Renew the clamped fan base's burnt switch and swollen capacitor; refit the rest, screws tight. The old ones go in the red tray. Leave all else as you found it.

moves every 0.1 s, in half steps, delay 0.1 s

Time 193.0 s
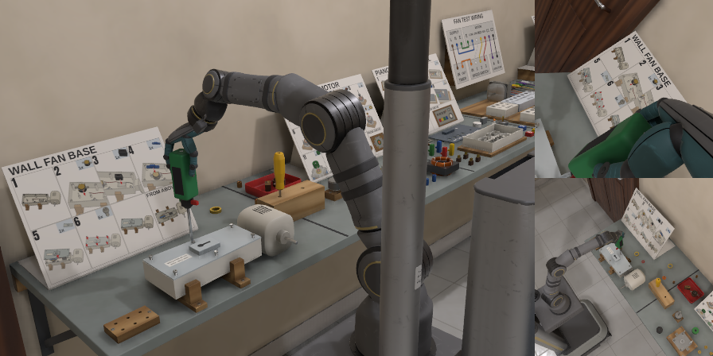C521 R445611555499600500411499545037t518514605i516563605m502563605e521569486

hold
R501494501t498521495i500486497m501494498
R501484501t499531491i500479495m501490497
R501478501t500533489i500478494m500489497
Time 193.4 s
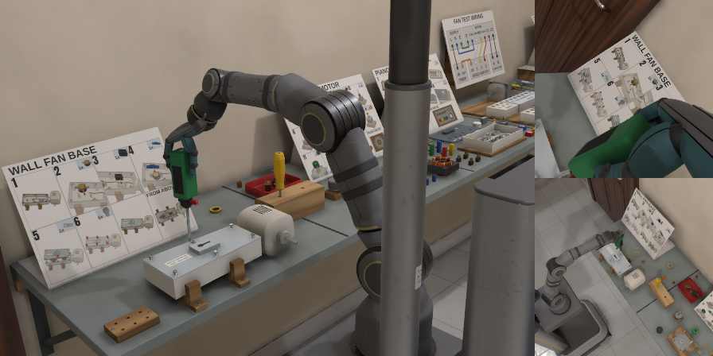C521 R445611555499600500411499545037t516514605i517563605m503563605e520569486

R501476501t500534488i500477493m500488496
R493480493500506500500
R478488482500518500500
R461494468500532500500
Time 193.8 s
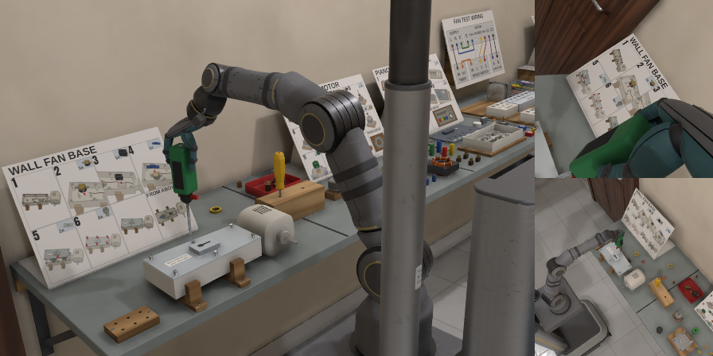C521 R445608555499600499411499547036t514515605i516563605m502563605e520569485

R449496455501542501500
R444496449501546501500
R439496448501548501500
R442496450500548503500t500533488
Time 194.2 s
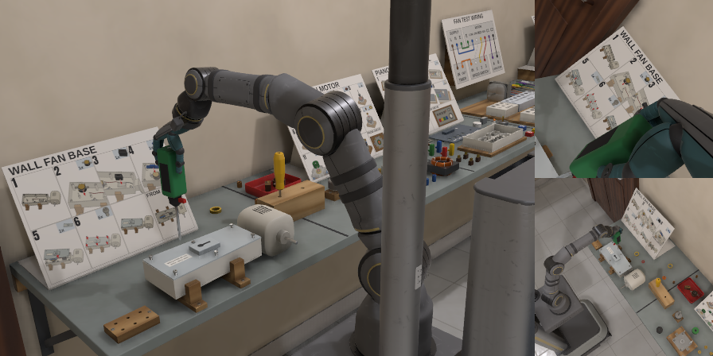C521 R437608548499600500423499564036t514515605i516563605m502563605e517569480

R441498449500550503500
R448500453500544503500
R457506461501536501500
R470510477500524500500
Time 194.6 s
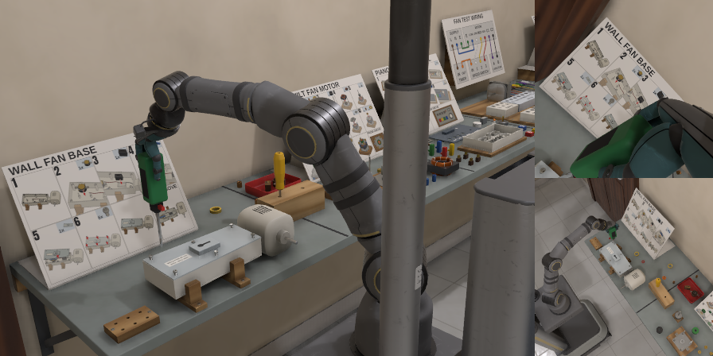C521 R428608540498600500442498581036t512514604i516563605m502563605e511571476

hold
R494502497500506500500
R500498500
hold
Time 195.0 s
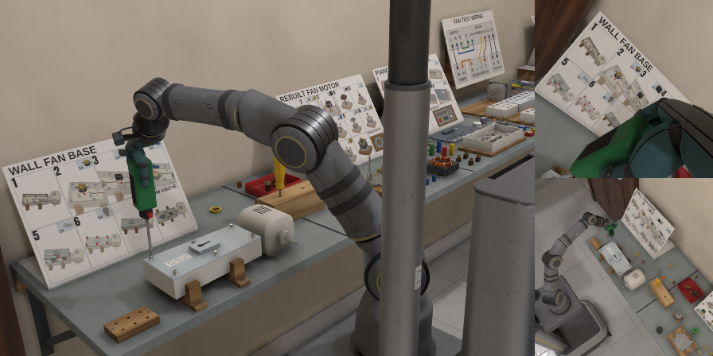C521 R425610538498600501449498586036t512514604i516563605m502563605e508572475

hold
R500498500
R497498497
hold
hold
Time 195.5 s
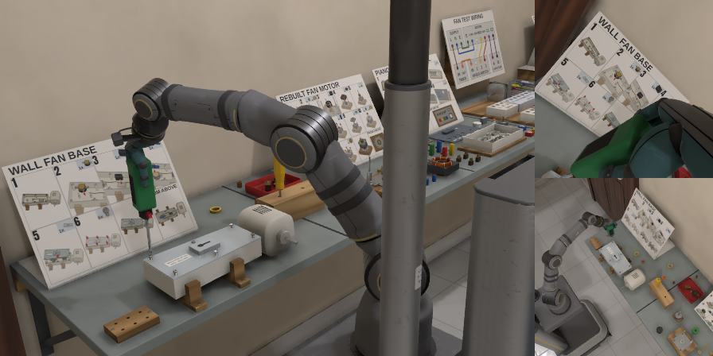C521 R425610538498600501449498586036t512514604i516563605m502563605e508573475

hold
hold
Rt501533489i501478494
hold
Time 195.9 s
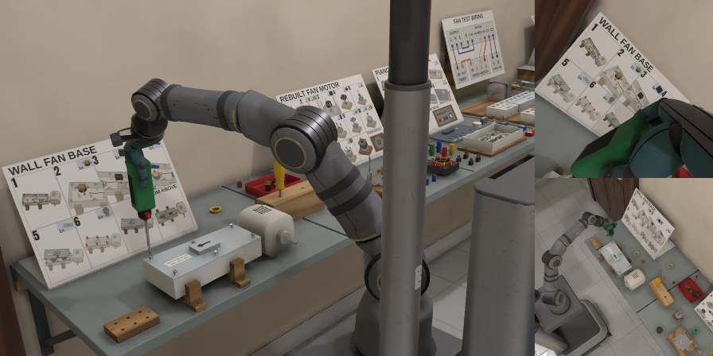C521 R425610537498600501449498586036t511514604i516563605m502563605e508573475

hold
R504498501
hold
hold
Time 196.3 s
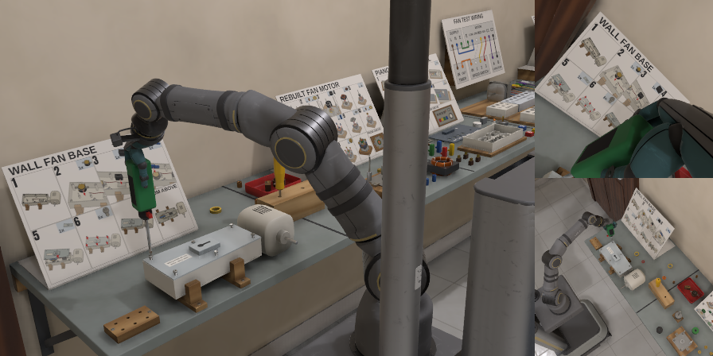C521 R425610538498600501449498586036t510515604i517562605m502564605e508573475

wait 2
R499496501
R496494502t505533489m501487496
hold
R497496500
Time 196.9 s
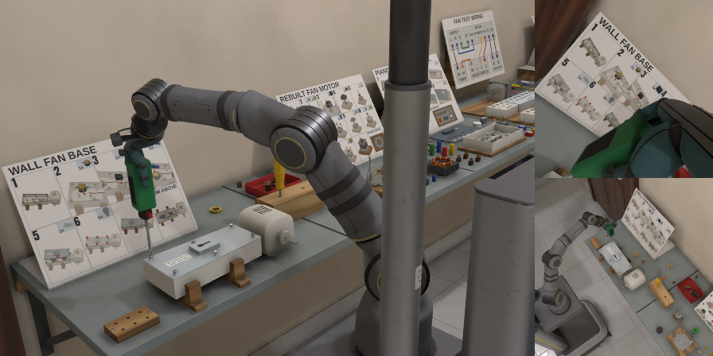C521 R424610538498600501449498586036t510514604i517562605m503563605e508573475

hold
hold
hold
R501498501
R504504501
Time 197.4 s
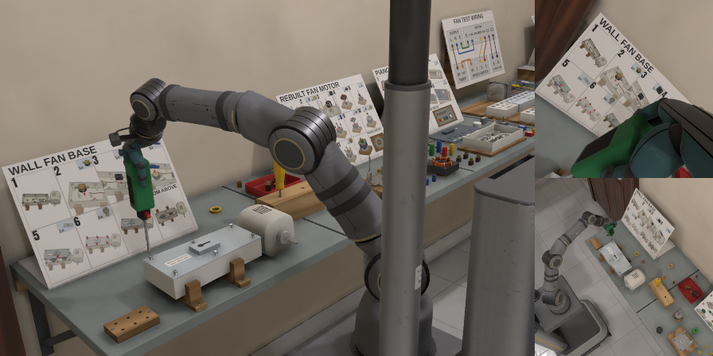C521 R424610537498600501449498586036t511514604i517562605m503563605e508573475

R506508503
R506512503
R503514503
R501516501
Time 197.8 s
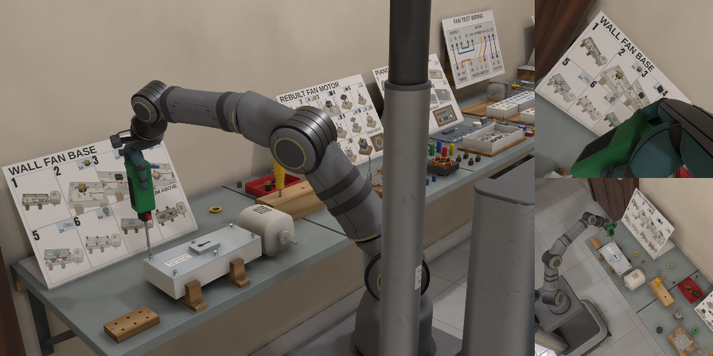C521 R425611538498600501449498586036t511514604i517562605m503563605e508573475

R501516501
Rt505533489
R500512503
R499510501
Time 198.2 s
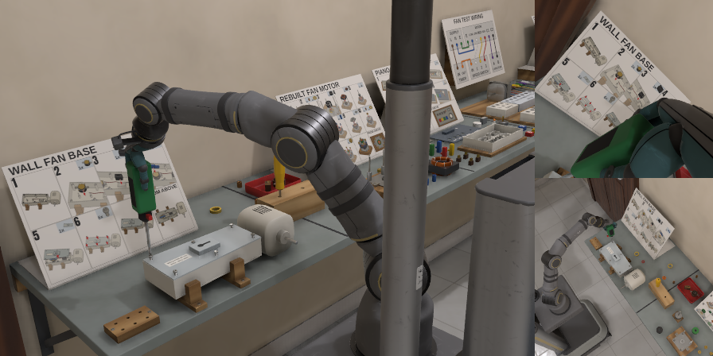C521 R425611538497600502449497586036t511514604i517562605m503563605e508572475

hold
hold
R499512501499502499500
hold
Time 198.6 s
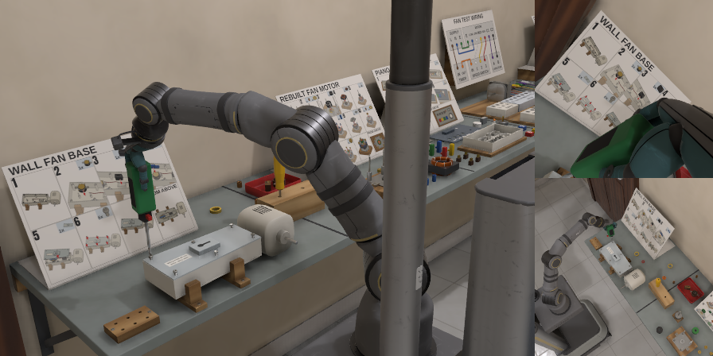C521 R425611538497600501449498586036t511514604i517562605m503563605e508573475

R500510503
hold
hold
hold
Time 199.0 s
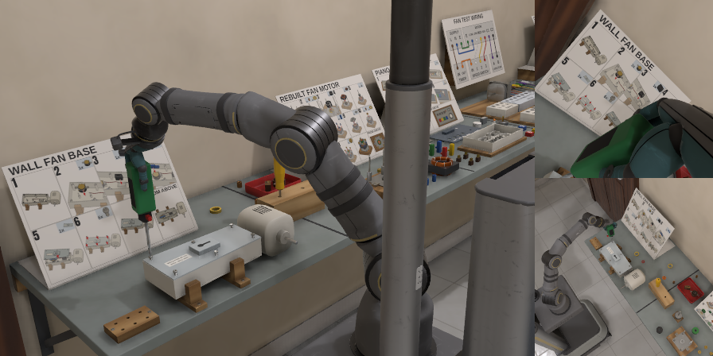C521 R425612538498600501449498586036t511514604i517562605m503563605e508573475

R499510501
hold
hold
R501510501
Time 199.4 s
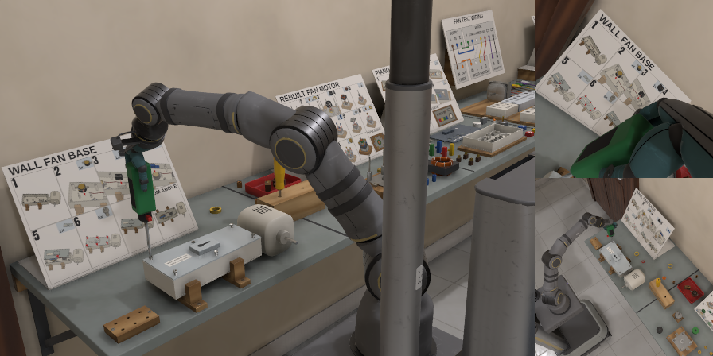C521 R425612538498600501449498586036t511514604i517562605m503563605e508573475

R501510501
Rt505534489
hold
R499510501
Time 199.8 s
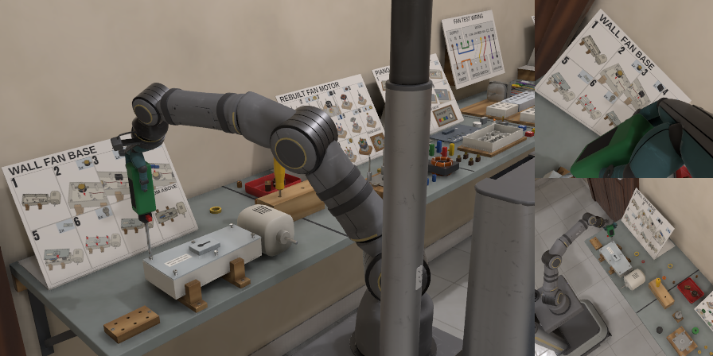C521 R425612538498600501449498586036t512514604i517562605m503563605e508573475

hold
R499512501
hold
hold
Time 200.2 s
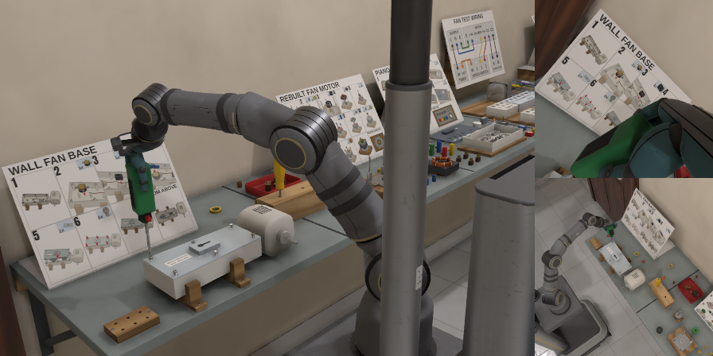C521 R425612538498600501449498586036t512514604i517562605m503563605e508573475

R500510503499502499500
hold
hold
hold
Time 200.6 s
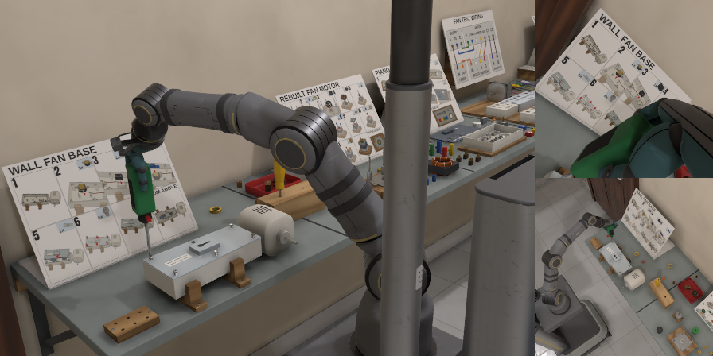C521 R425612538498600501450498587036t512514604i517562605m503563605e508573475

R501510501500500500500
hold
hold
R500510500
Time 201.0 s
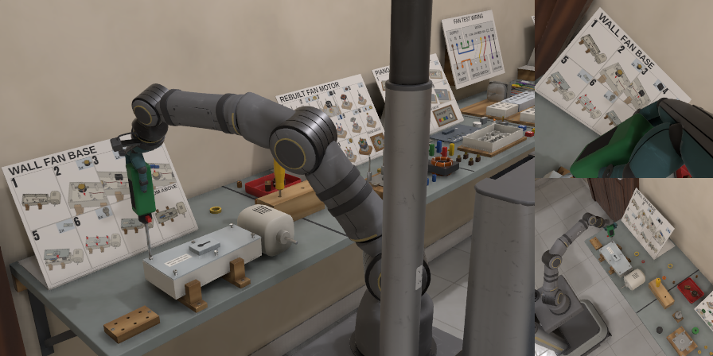C521 R425612538497600501450498587036t512514604i517562605m503563605e508573475

hold
R500512500
hold
hold
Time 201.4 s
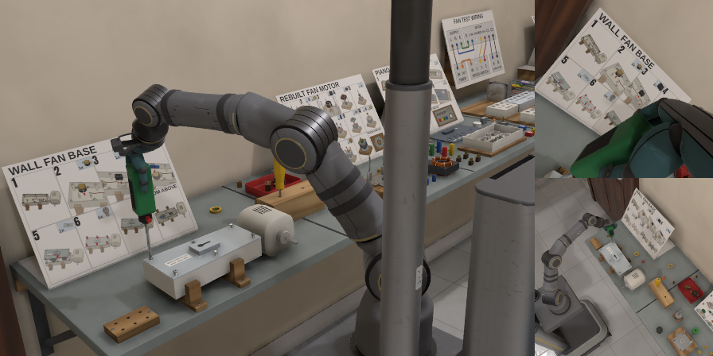C521 R425612538497600501450498587036t512514604i517562605m503563605e508573475

R500510503499502499500
hold
hold
R499512501
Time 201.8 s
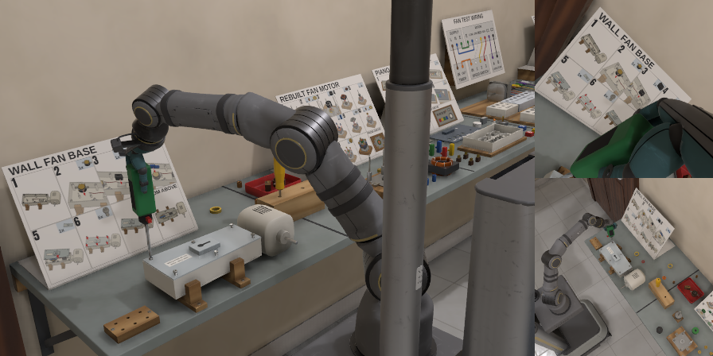C521 R425613538498600501450498587036t512514604i517562605m503563605e508573475

hold
hold
hold
R500510503
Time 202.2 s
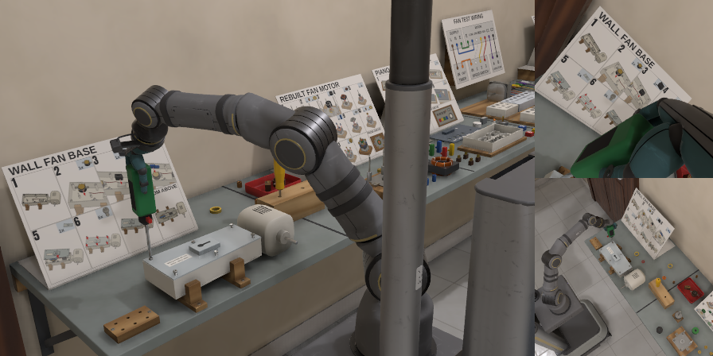C521 R425613538498600501450498587036t511514604i517562605m503563605e508573475

hold
hold
Rt511534489m500486496
R502512504
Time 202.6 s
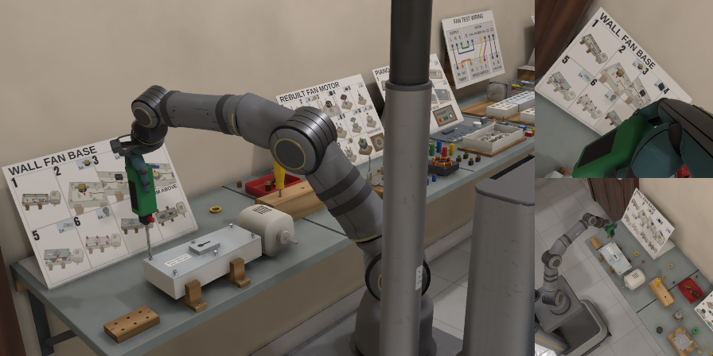C521 R424613537497600501450498586035t503514603i518560605m504565605e508573475

Rt519534489i499483494m499485495
Rt523535489i498484495m498484495
Rt525535489
R500498503500500500500
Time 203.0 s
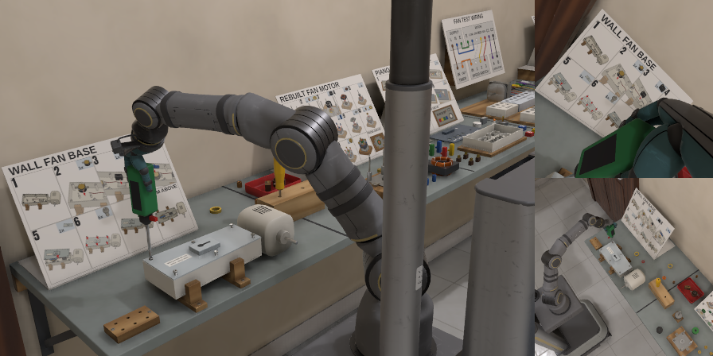C521 R424613538497600501449497586034t499514603i519558605m505564605e508573475

Rt526536488
Rt527537487
hold
hold
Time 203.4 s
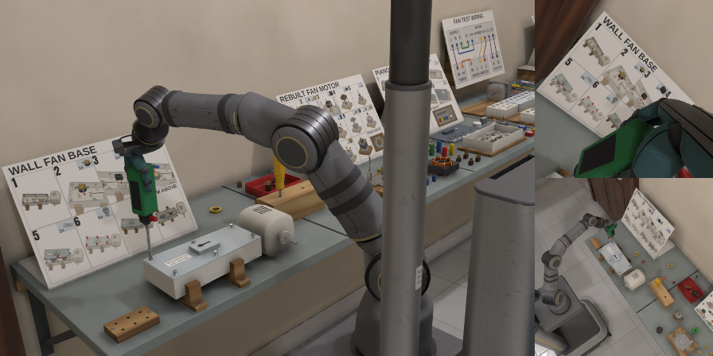C521 R424613538497600501447497585035t501514603i518559605m504564605e509572475

R501500501500490500500
R501500501500474500500t524531491i498487496m498488496
R501498501500462500500t522526493i498489497m498489497
R500498500500456500500t519523495i498491498m498491498
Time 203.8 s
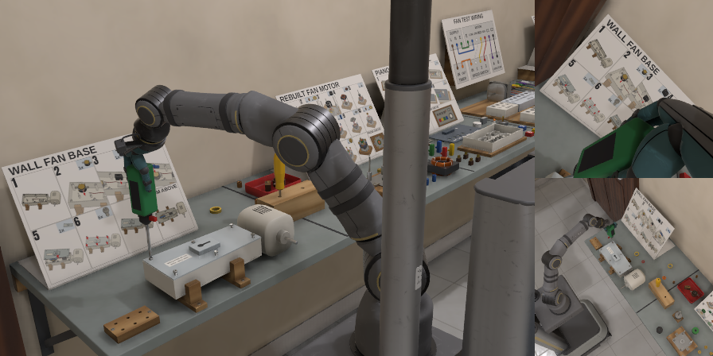C521 R424613538497600501439497580036t504513604i518560605m504564605e510571476

R501498499501454501500t516521496i499491498m499492498
R503498500500452503500t513519497i499492499
R503496500500454503500t511518497m500493499
R500494503499458501500t508516497m500494499
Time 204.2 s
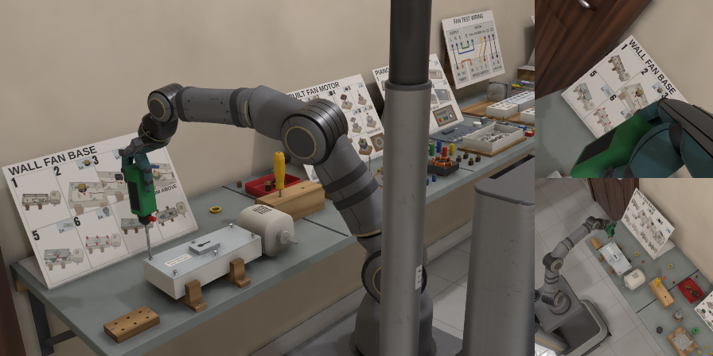C521 R425613537497600500421497561037t513513604i517562606m502563605e514570480

R499492501500468500500
R499488501500480500500t503515498i500490498
Rt501514498m501496499
Rt499514498
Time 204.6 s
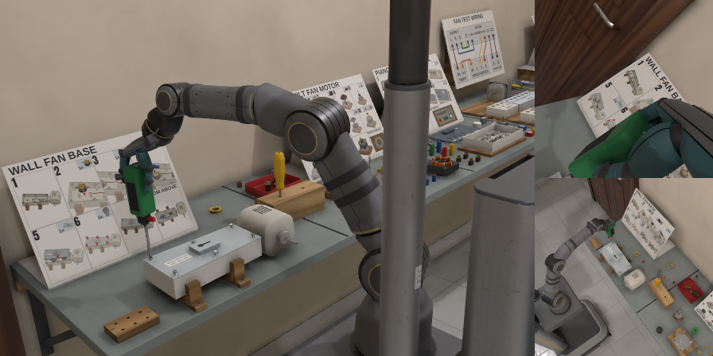C521 R424612537497600500412497546037t518514605i516563606m502562605e514571482

hold
Rt498513498i501491498
hold
hold
